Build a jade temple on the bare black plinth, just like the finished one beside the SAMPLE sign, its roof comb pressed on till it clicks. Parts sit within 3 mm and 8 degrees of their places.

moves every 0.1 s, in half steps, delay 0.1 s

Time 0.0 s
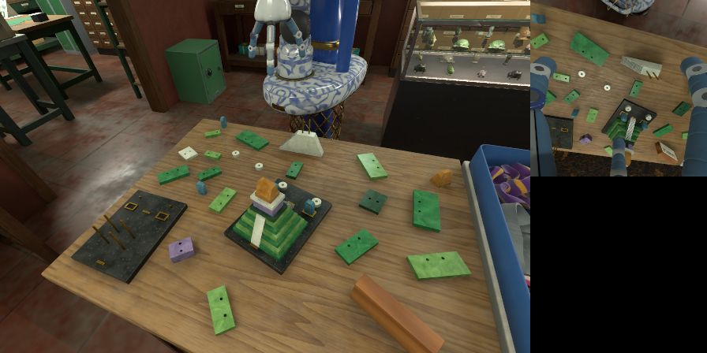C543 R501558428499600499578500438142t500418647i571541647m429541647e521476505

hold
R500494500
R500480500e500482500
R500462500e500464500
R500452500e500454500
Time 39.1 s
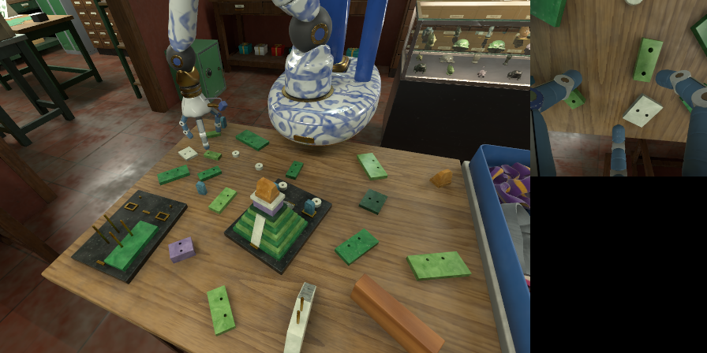C543 R443614425500600500430500429093t500446647i547527647m453527647e477479424

B477541500
R500500500 B477541501
B477540501
B480535500
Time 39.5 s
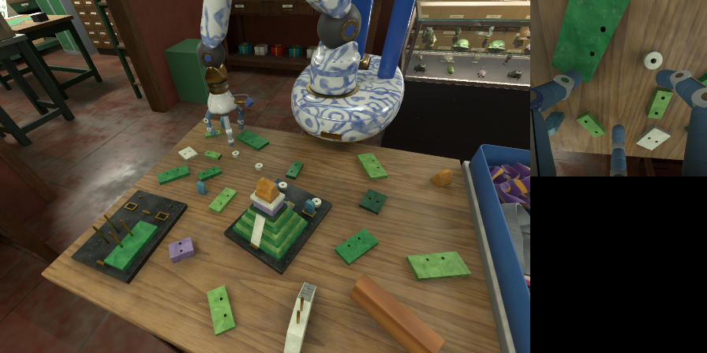C543 R462614427500600500430500429093t500446647i547527647m453527647e496479427

B483530500
B487524501
B491517501
B495509500
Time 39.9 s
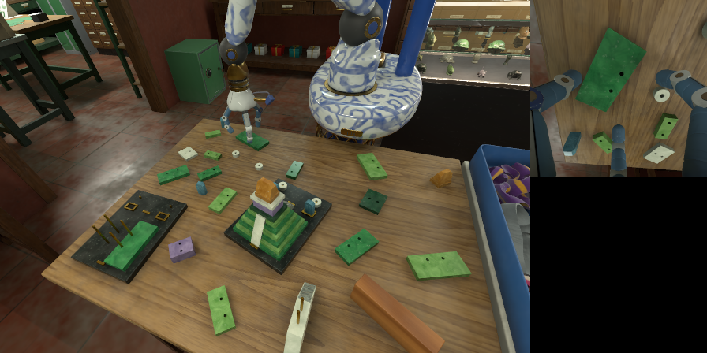C543 R476614429500600500430500428093t500446647i547527647m453527647e511479429

hold
hold
hold
R496516503
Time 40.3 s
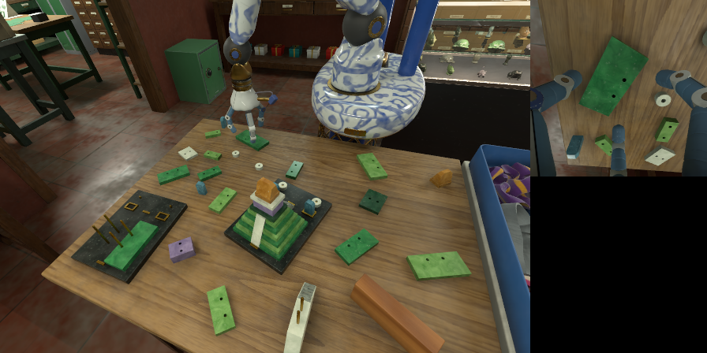C543 R477614429500600500430500428093t500446647i547527647m453527647e513479429

R494532504
R494538504500498500500
R499538502
R500530500
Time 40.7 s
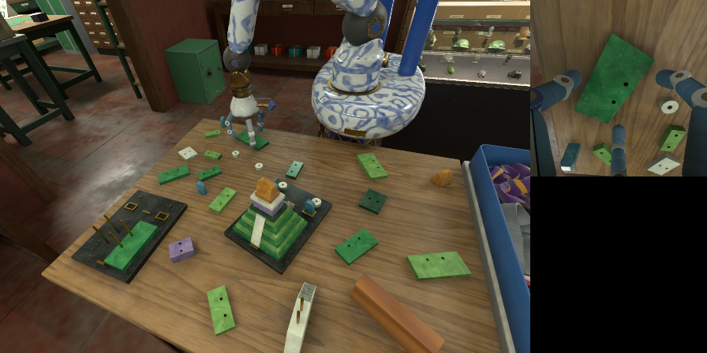C543 R476621430500600500431500428093t500446647i547527647m453527647e508483429

R500520500t500502500i498498500m502499500
R500508500t500504500i496497500m504498500
Ri496497500
Rt500504500i495498500m504498500
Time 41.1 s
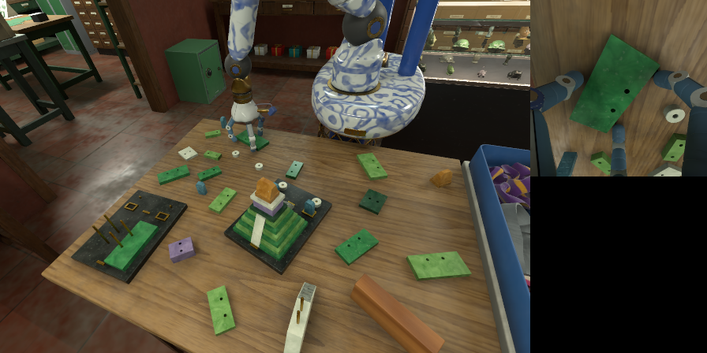C543 R476624430500600500431500428088t500448647i545525647m454526647e505486429

Rt500505500i495498500m504498500
Ri496498500m504498500
Rt500505500i496497500m504498500
Rt500499500i496497500m504497500
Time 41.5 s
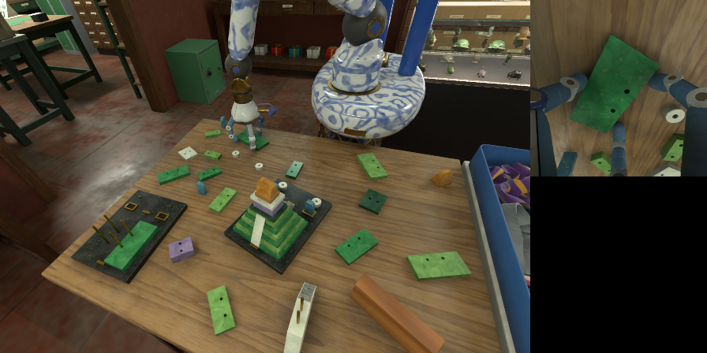C543 R476624430500600500431500428080t500452647i540523647m457525647e505486429

R500502500i496497500m504497500
Ri496497500m504497500
Ri496497500m504498500
Ri496497500m504498500
Ri495497500m504498500
Ri499500500m504498500
Rm504498500
Ri501500500m504497500
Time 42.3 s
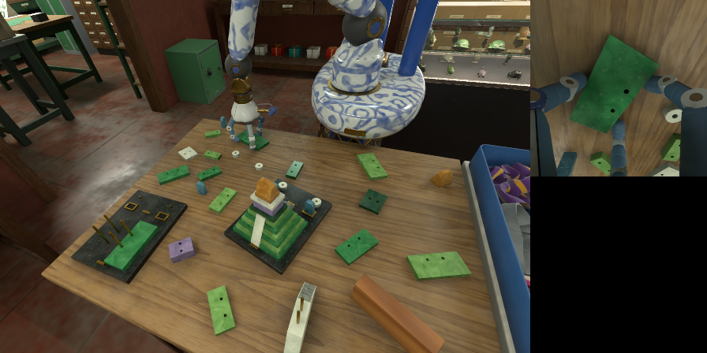C543 R476624430500600500431500428073t500451647i535521647m463522647e505486430

Rm504497500
Rm504497500
Rm504497500
Rm504497500
Rm505497500
hold
hold
Rm505497500
hold
hold
Rm505497500
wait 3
Rm506496500
Rm506496499
hold
Rm503498499
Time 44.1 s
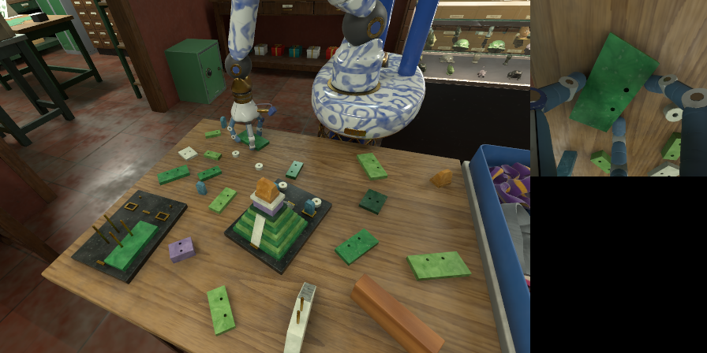C543 R476624430499600500431500428070t500451647i536521647m467520648e505486429

Rt500506499i493496498m507495498
Rt500512499i487492497m513491496
Rt500515498i483490495m518488494
Rt500515497i488491496m514489494
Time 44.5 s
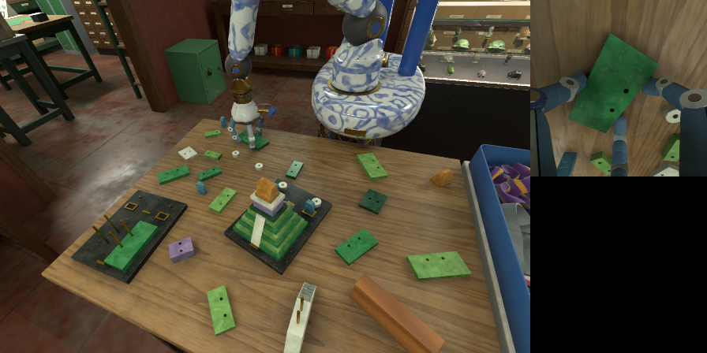C543 R476625430500600500431500428061t500452647i529519646m473518646e505486429

R500496500t500518497i491490497m511487496
R498482495500498500500t500517497i495490498m507487496
R495464487499492502500i495489498m506486497
R489450459500474500500
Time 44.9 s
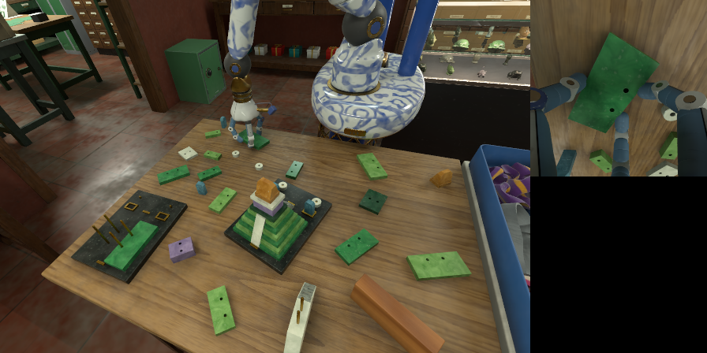C543 R476622429500600500432500427055t500452647i525518645m478518645e506485429

R479444428500454500500i496488497m505485496
R470446401500438500500
R467452389500430500500t500517497i497488497m504485496
R466460381498426499500
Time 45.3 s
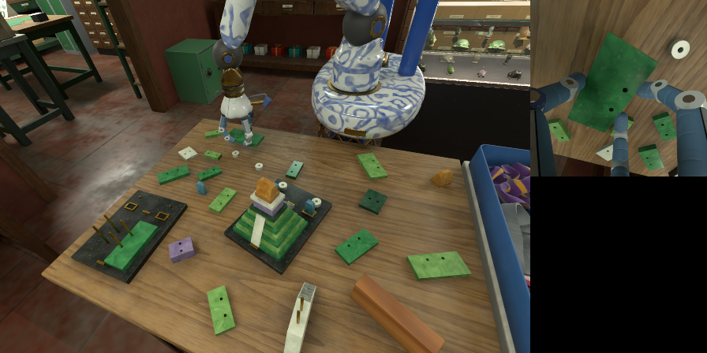C543 R471611413500600500461500408055t500451647i525517645m478517646e513480424

R465466379498424499500i498489498m503485496
R464470381500424500500
R464472378499422502500i499489498m502485496
R464474376497422501500
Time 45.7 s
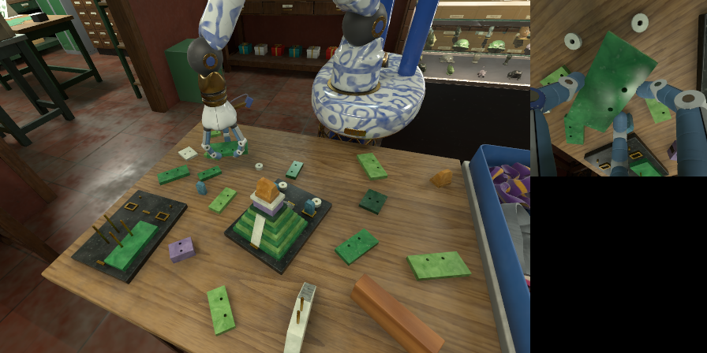C543 R464604388500600501516501401056t500450646i525516645m477515645e513483417

R466476377497422501500
R464478376497422501500i500489498m502487497
R464480376499424502500
R466484386499428502500
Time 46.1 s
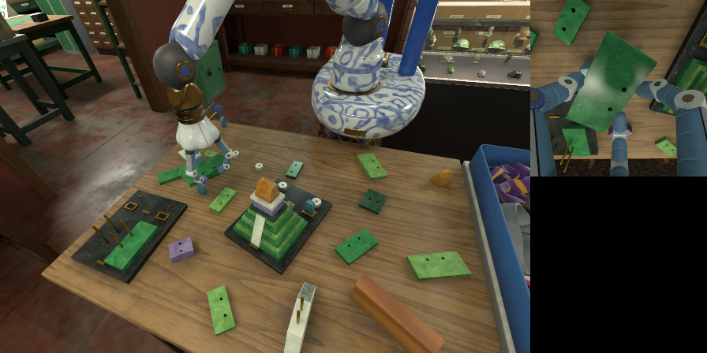C543 R456599362500600500567500426056t500450646i526515645m477515645e508492410

R472490397497436501500
R478496422497452501500
R485500448497468501500
R492500476499484502500
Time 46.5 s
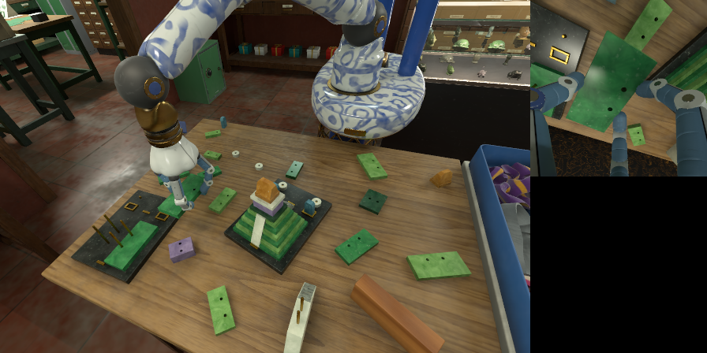C543 R451598342500600500592500460056t500450646i526515645m477515645e503507400

R497500492499494502500
hold
R500498500
hold
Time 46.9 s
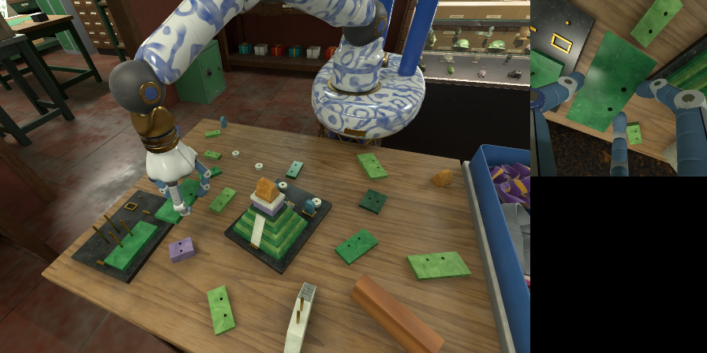C543 R450598340500600500593500464056t500450646i526515645m477515645e502510398

hold
B503494500
B510482500
B517469500
B522459499
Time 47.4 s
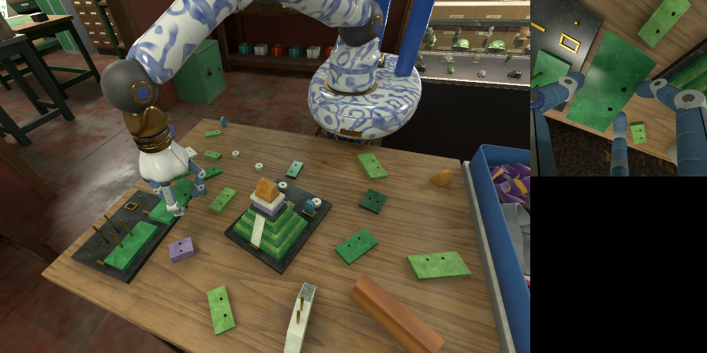C543 R445598340499600500593501464056t500450646i526515645m477515645e498510398

B526453499
B529447500
B529446500
B528448499
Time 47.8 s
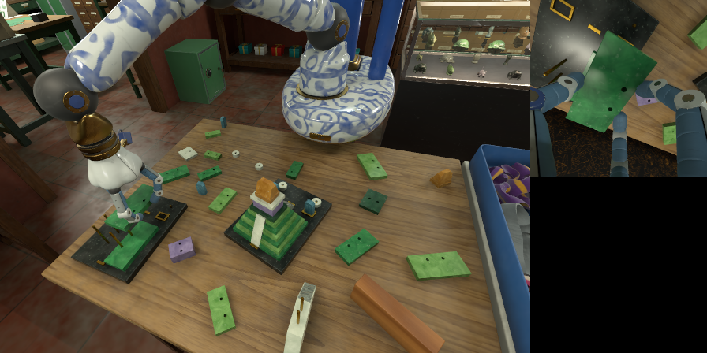C543 R421598337500600500593500464056t500450646i526515645m477515645e476510395

B525454499
B520463500
B514474500
B507487500
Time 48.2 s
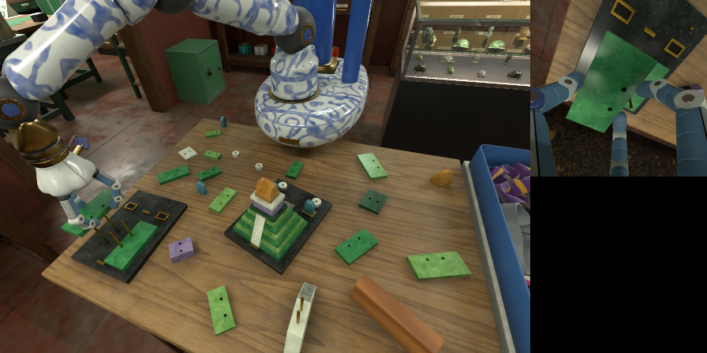C543 R401598335500600500593500464056t500450646i526515645m477515645e455510392

hold
hold
hold
hold
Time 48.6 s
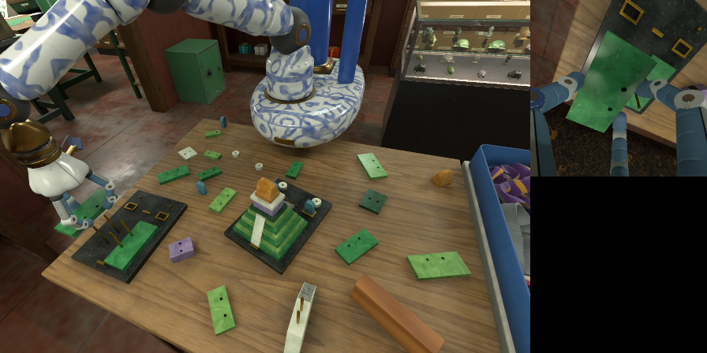C543 R399598334500600500593500464056t500450646i526515645m477515645e451510392

hold
hold
R500506500
R500512500
hold
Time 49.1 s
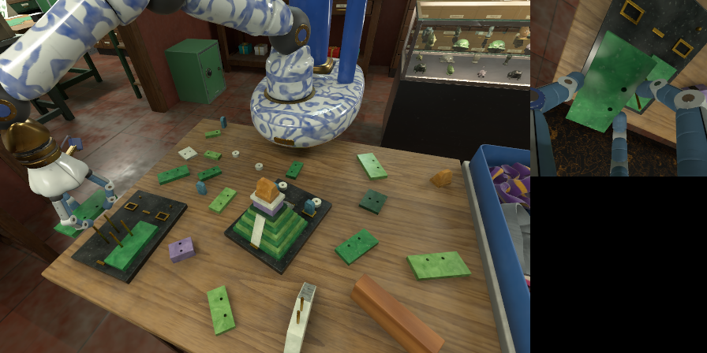C543 R399599334500600500593500464056t500450646i526515645m477515645e451511392

hold
hold
R503500499501500503500
R503504499503500504500
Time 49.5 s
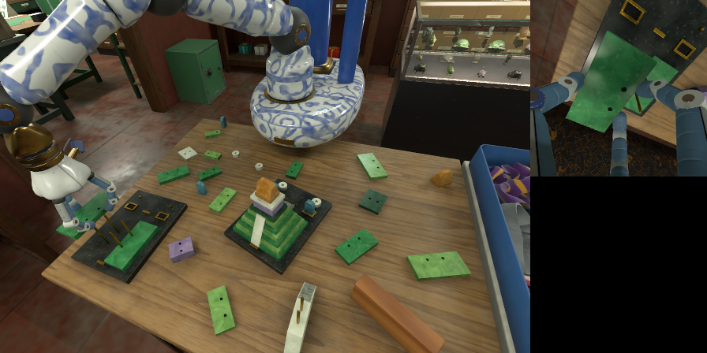C543 R399600334500600500593500464056t500450646i526515645m477515645e451511392

R503508499505500504500
R500510500
R500510500
R500510500
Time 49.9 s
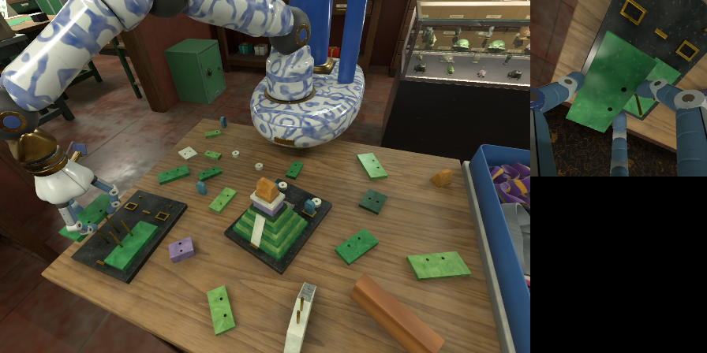C543 R399602334497600502593503464056t500450646i526515645m477515645e452512390

R500508500
R499508502
R500508500
R500510500
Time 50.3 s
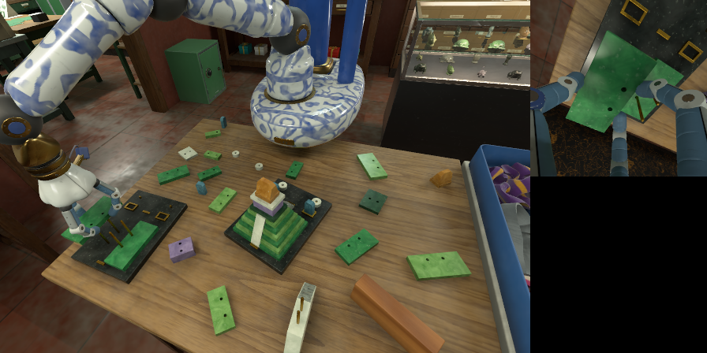C543 R399604334497600502593503464056t500450646i526515645m477515645e451513390

R500510500
R502508501
R502508501
R500510500
